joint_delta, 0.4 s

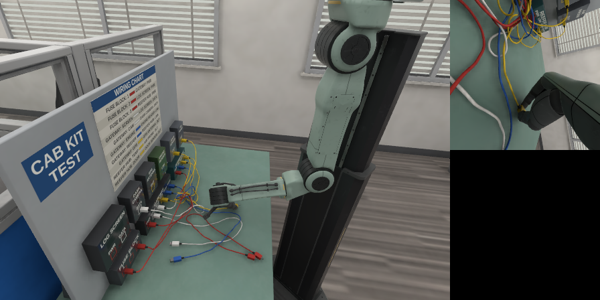R joints 40 -9 88 -47 -97 61, 157 -267 19, -54 20 -82, -37 -93 1, 0, tips 19 44 148, 21 71 151, 8 53 81, -13 49 73. Torso joints 832. Base. Camera 741 291 816, -58 -62 -53, -75 66 4

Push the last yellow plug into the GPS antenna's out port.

R501492531503484480500t506535484i508461480m500501495r500501495 B500500500
